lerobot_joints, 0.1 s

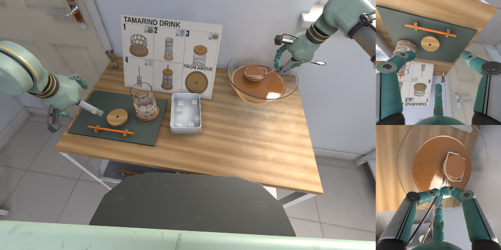R joints 77 41 -64 69 110 -102 84, 654 -304 198, 24 20 -95, 86 -49 12, 0, tips 0 -5 145, 11 7 145, -5 3 145. L joints -36 136 6 132 65 -38 46, 451 346 199, 42 4 -90, -53 82 -22, 100, tips 0 58 147, 50 -29 147, -50 -29 147. Torso joints 406. Base. Head 3 56. Camera 98 4 629, 56 3 -83, 5 -100 0
{"right_j1.pos": 76.8, "right_j2.pos": 40.9, "right_j3.pos": -64.1, "right_j4.pos": 68.6, "right_j5.pos": 110.3, "right_j6.pos": -101.5, "right_j7.pos": 84.0, "right_grip.pos": 0, "right_thumb_x.pos": 0.0, "right_thumb_y.pos": -5.2, "right_thumb_z.pos": 144.9, "right_index_x.pos": 11.4, "right_index_y.pos": 6.7, "right_index_z.pos": 145.2, "right_middle_x.pos": -4.9, "right_middle_y.pos": 3.3, "right_middle_z.pos": 145.2, "left_j1.pos": -35.8, "left_j2.pos": 136.3, "left_j3.pos": 6.1, "left_j4.pos": 131.6, "left_j5.pos": 65.2, "left_j6.pos": -38.4, "left_j7.pos": 46.5, "left_grip.pos": 70, "left_thumb_x.pos": 0.0, "left_thumb_y.pos": 58.0, "left_thumb_z.pos": 146.8, "left_index_x.pos": 50.0, "left_index_y.pos": -29.0, "left_index_z.pos": 146.9, "left_middle_x.pos": -50.3, "left_middle_y.pos": -29.1, "left_middle_z.pos": 146.9, "t1.pos": 405.7, "forward.pos": 0.0, "left.pos": 0.0, "turn_left.pos": 0.0, "pan.pos": 2.8, "tilt.pos": 55.7}

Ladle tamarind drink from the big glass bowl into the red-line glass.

{"right_j1.pos": 75.5, "right_j2.pos": 45.1, "right_j3.pos": -61.5, "right_j4.pos": 75.3, "right_j5.pos": 109.7, "right_j6.pos": -97.8, "right_j7.pos": 83.8, "right_grip.pos": 17, "right_thumb_x.pos": 0.0, "right_thumb_y.pos": 17.3, "right_thumb_z.pos": 128.9, "right_index_x.pos": -17.0, "right_index_y.pos": -10.3, "right_index_z.pos": 121.7, "right_middle_x.pos": 23.6, "right_middle_y.pos": -13.7, "right_middle_z.pos": 118.7, "left_j1.pos": -35.8, "left_j2.pos": 136.3, "left_j3.pos": 6.1, "left_j4.pos": 131.6, "left_j5.pos": 65.2, "left_j6.pos": -38.5, "left_j7.pos": 46.6, "left_grip.pos": 70, "left_thumb_x.pos": 0.0, "left_thumb_y.pos": 58.2, "left_thumb_z.pos": 146.8, "left_index_x.pos": 49.8, "left_index_y.pos": -28.7, "left_index_z.pos": 146.8, "left_middle_x.pos": -50.7, "left_middle_y.pos": -29.0, "left_middle_z.pos": 146.6, "t1.pos": 405.7, "forward.pos": 0.1, "left.pos": -0.1, "turn_left.pos": 0.0, "pan.pos": 2.8, "tilt.pos": 55.7}
